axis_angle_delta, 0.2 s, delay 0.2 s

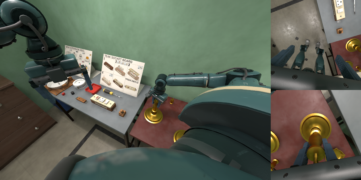R 368 -395 149, 0 0 -100, 99 17 0, 35. L 417 13 442, 0 0 -100, 0 -100 0, 110. Base. Camera 99 -46 672, 61 -40 -68, -54 -84 0

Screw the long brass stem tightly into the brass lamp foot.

right position: 0.0 0.0 -0.6; rotation: -0.71 -0.66 0.25 0.1; gripper: 2.3
left position: 0.0 0.0 0.0
